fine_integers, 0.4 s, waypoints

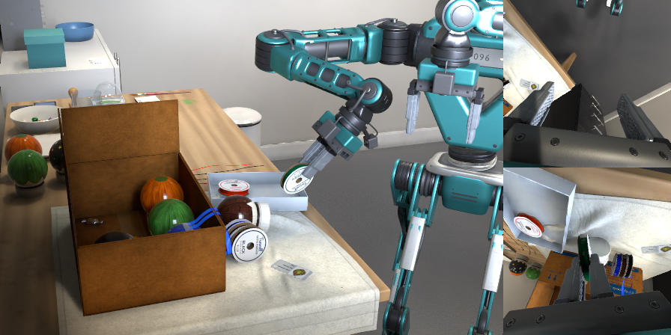R 429 -289 132, 36 -54 -76, 50 80 -33, 13. L 473 -20 280, 0 0 -100, 0 100 0, 94. Camera 1571 145 653, -82 -41 -39, -45 89 1
42886,-28890,13224,5698,24930,-6467,1329,47261,-1955,27985,-14,31413,-3,9400

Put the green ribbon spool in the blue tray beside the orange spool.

40172,-34111,13049,484,26322,-8988,1049,47261,-1955,27994,-16,31411,-1,9400
